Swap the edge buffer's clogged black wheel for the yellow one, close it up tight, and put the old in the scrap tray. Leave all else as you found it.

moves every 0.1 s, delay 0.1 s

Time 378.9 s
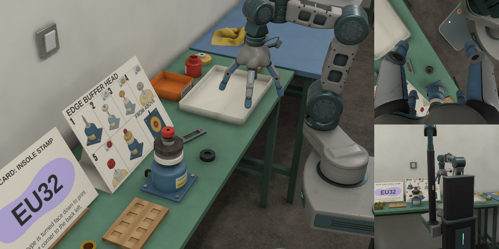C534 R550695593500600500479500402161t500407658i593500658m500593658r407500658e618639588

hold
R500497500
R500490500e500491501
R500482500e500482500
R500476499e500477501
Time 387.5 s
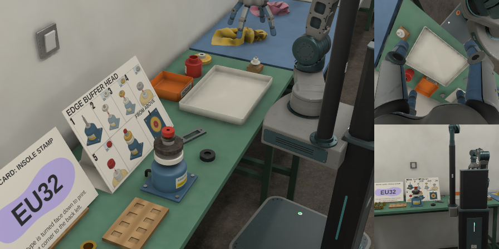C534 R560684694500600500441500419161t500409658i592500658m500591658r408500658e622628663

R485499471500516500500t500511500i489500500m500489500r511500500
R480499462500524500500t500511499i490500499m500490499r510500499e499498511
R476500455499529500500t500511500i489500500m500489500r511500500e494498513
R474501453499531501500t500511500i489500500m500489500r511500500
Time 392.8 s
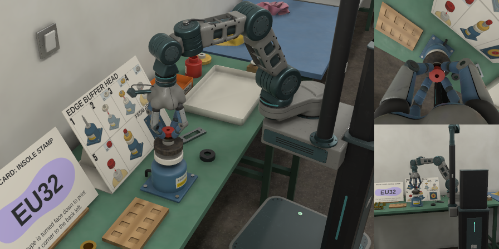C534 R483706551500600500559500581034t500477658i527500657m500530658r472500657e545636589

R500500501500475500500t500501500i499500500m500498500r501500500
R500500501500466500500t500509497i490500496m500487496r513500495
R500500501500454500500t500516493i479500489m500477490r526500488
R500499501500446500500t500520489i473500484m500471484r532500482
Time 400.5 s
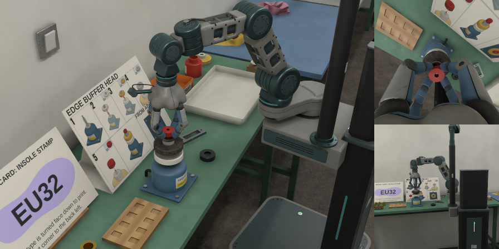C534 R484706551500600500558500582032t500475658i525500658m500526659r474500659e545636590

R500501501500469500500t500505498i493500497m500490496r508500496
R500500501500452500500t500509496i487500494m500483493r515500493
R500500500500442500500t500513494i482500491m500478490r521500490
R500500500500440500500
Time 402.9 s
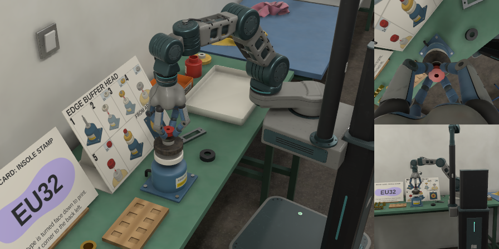C534 R484706552500600500594500466030t500476657i524500657m500525658r475500658e537641600

R499499500500460500500
hold
R499500500500497501500
R499499500499500501500
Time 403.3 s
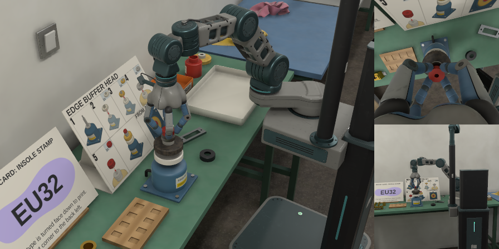C534 R484706551501600501599499512030t500476657i524500657m500525658r475500658e536642600

hold
hold
R500500500500500500500
hold
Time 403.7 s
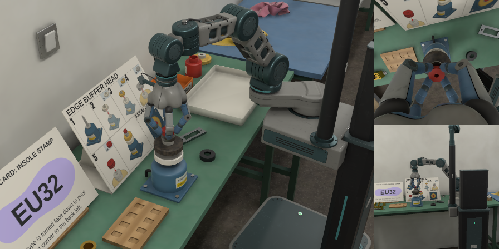C534 R484706551500600500599500513030t500476657i524500657m500525658r475500658e537642601

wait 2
Rt500511496m499481491r518500492
R500500500500501500500t500505498i492500496m500491496r509500496
R499499500500503500500t500499500i501500500m500501500r499500500
R499500500500508500500t500498500i502500500m500502500r498500500
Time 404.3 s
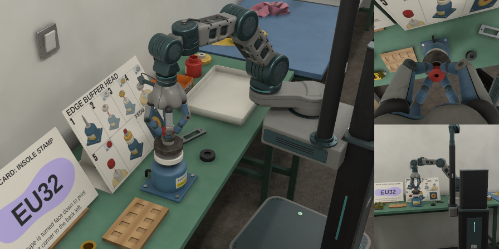C534 R484706552500600500599500512031t500476657i524500657m500525658r475500658e537642601

R500500500500517501500t500496500i504500500m500504500r496500500
R500500500500535500500t500496500i504500500m500504500r496500500
R500500500500551500500
R500500500500558500500t500498500i502500500
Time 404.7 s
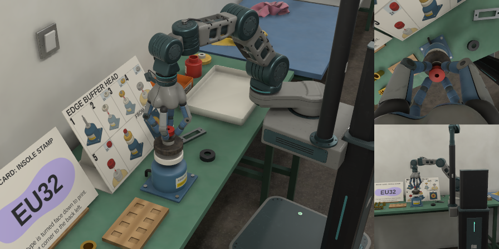C534 R484706552500600500596500474040t500471657i529500657m500530658r470500658e537642600

R500499500500560500500m500501499
R501499500500561500500t500499500i501500500
R500500500500561500500
R500500500500560500500
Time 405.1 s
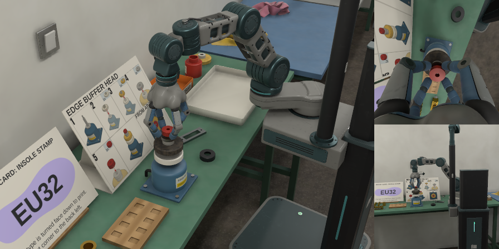C534 R484706551500600500530500404043t500470657i530500657m500531657r469500658e538640599

R500500500500560500500
R500500500500560499500
R500500500500560499500
R500500501500560500500
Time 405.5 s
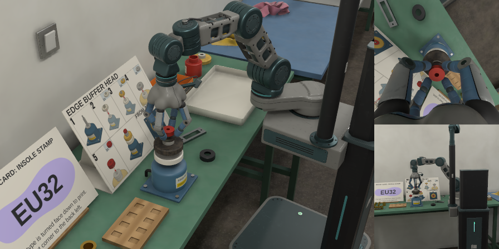C534 R484706551500600500454500411043t500470657i530500657m500531657r469500658e539639598

R500500500500560500500
R501499500500560500500
R500500501500560500500
R500500501500561500500
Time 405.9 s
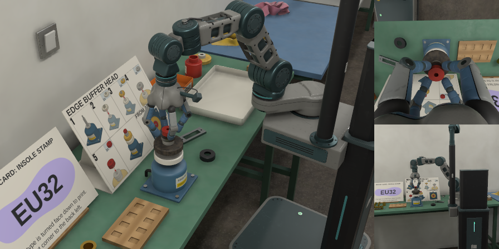C534 R484706551500600500400500491043t500470657i530500657m500531657r469500658e541638596

R500500500500561500500
R500500500500560500500
R500500500500560500500
R500499500500560500500
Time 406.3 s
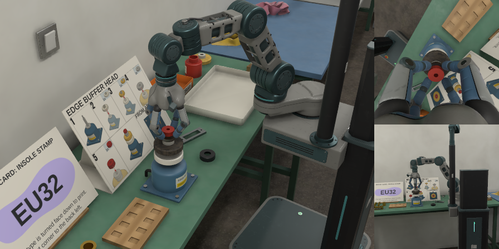C534 R484706551500600500431500572043t500470657i530500657m500531657r469500658e542637594

R500499500500560501500
R501500500500560501500
R501500500500560500500
R500500500500560500500
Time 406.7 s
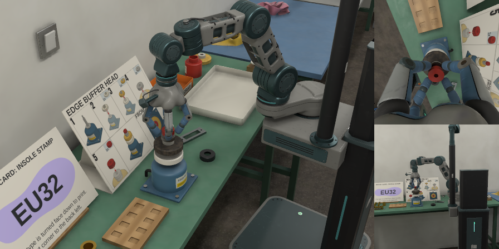C534 R484706551500600500501500600043t500470657i530500657m500531657r469500658e544636592

R500500500500556500500
R501499500500535500500
R500499501500513500500
hold
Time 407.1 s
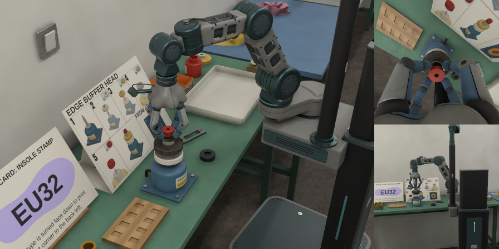C534 R484706551500600500562500579043t500470657i530500657m500531657r469500658e545636590

hold
Rt500504500i495500500m500495500r506500499
R500500500500498500500
R500500500500492500500t500504500i495500500m500495500r506500500
R500500500500483500500t500504500i495500500m500495500r499500500
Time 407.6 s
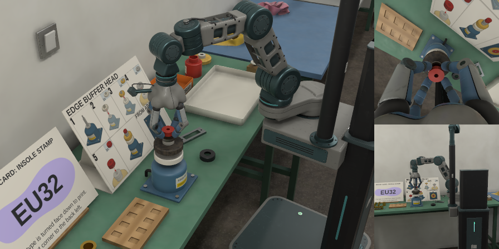C534 R484706551500600500561500579037t500473657i527500657m500528657r473500658e545636590

R500500501500465500500t500504500i495500500m500499500r499500500
R500500501500449500500t500501500i498500499m500498499r503500499
R500500500500441500500t500504498i492500496m500491496r512500496
R501500500500439500500t500509495i486500493m500484493r519500492
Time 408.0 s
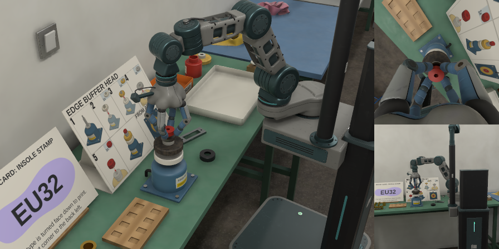C534 R484706551500600500517500598034t500475658i524500658m500527658r472500658e544636591

R500500501500439500500t500512494i482500491m500481491r521500490
R500500501500440500500m500482492r520500491
R500499501500440500500
R500499501500440500500
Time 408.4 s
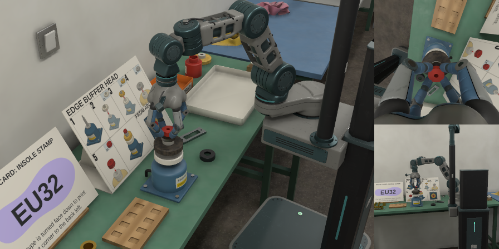C534 R484706551500600500426500567030t500476657i524500657m500525657r474500657e542637594

R500499501500440500500
R500499501500440500500
R499499501500439500500
R499499501500439500500
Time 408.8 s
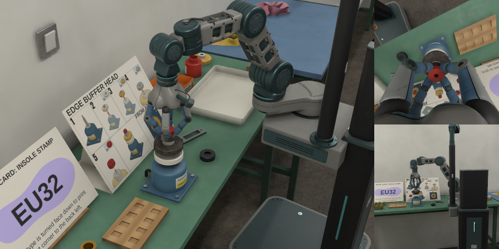C534 R484706551500600500400500496030t500476657i524500657m500525657r474500657e541637596

R499499501500440500500
R499499501500440500500
R499499501500440500500
R498499501500440500500
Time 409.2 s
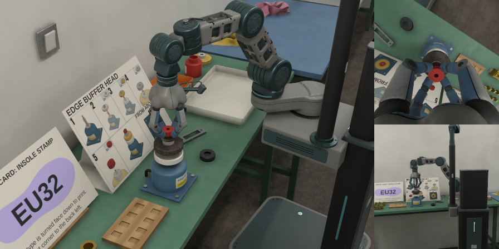C534 R484706551500600500441500419030t500476657i524500657m500525657r475500657e540638597

R498499501500440500500
R498499501500440500500
R498499500500439500500
R498499500500439500500
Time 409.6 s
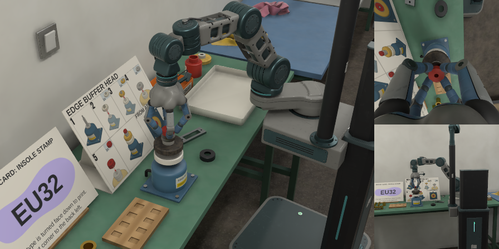C534 R484706551500600500525500403030t500476657i524500657m500525657r475500657e538640599

R498499500499440501500
R499499500499440501500
R499499500500440501500
R499499500500444500500
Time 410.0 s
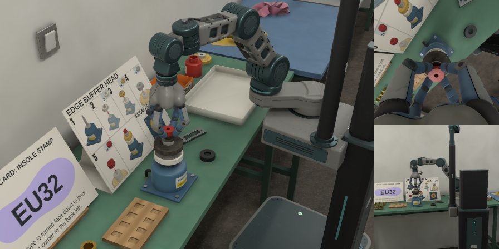C534 R484706552500600500595500470030t500476657i524500657m500525657r475500657e537641600

R499499500500465500500
R499500500500487500500
hold
hold
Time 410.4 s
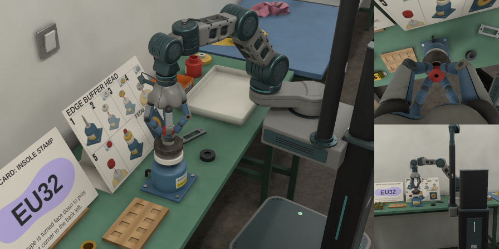C534 R484706552500600500599500512030t500476657i524500657m500525657r475500657e537642601

Rt500508497i487499494m499487494r515499494
R499499500500502501500t500503499i495500498m500495498r505500498
R499499500500508501500t500499500i501500500m500501500r499500500
R499500500500518500500t500497500i503500500m500503500r497500500
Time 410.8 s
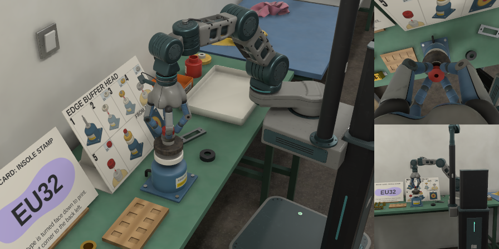C534 R484705552500600500600500510032t500475657i524500657m500526657r474500658e537642600

R500500500500535500500t500496500i504500500m500504500r496500500
R500500499500551500500
R501500499500559500500
R500500500500560500500
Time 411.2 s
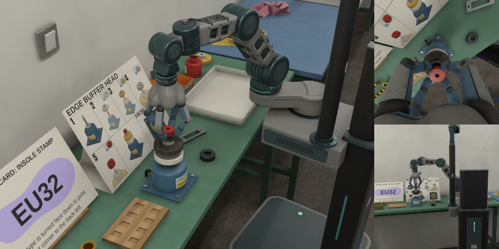C534 R484705551500600500583500444040t500471657i528500657m500530657r470500658e537641600

R500500500500560500500i502500500
R501500500500560500500t500499500
R500500500500561500500i502500500
R500499501500561500500t500498501m500501500
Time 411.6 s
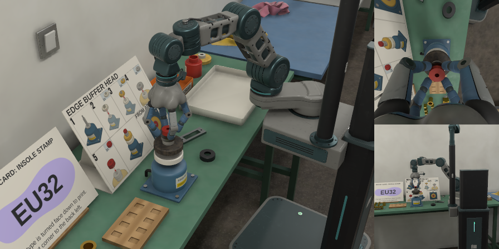C534 R484706551500600500520500402041t500471657i530500657m500530657r469500658e538640599

R500500500500560500500
R500500500500560500500
R500500500500560500500
R500499501500560500500
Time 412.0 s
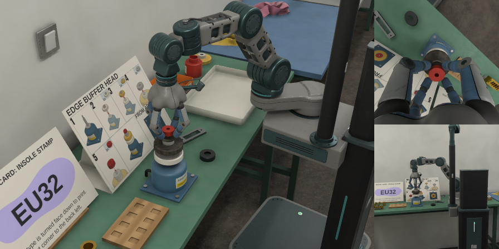C534 R484706551500600500436500424044t500469658i531500657m500531657r469500658e539639598

R500499500499560500500
R500500500499560500500
R500500500500561500500
R501500500500561500500
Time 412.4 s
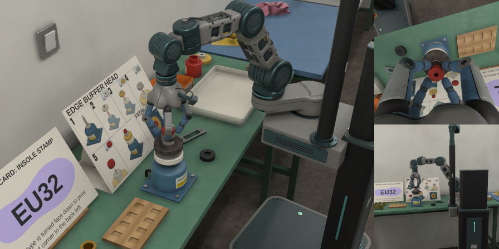C534 R484705551500600500400500502044t500469658i531500657m500531657r469500658e540638597

R501500500500560500500
R500500501500560500500
R500500501500560500500
R500500500500560500500
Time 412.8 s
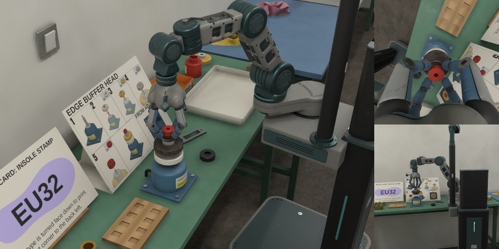C534 R484706552500600500439500579044t500469658i531500657m500531657r469500658e542637594

R500499500500560500500
R500499500500560500500
R500500500500560500500
R501500500500556500500
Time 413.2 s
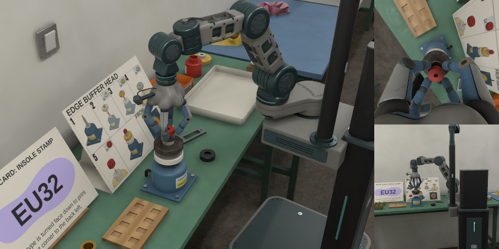C534 R484705551500600500534500594044t500469658i531500657m500531657r469500658e544636591

R500500500500536500500
hold
hold
hold
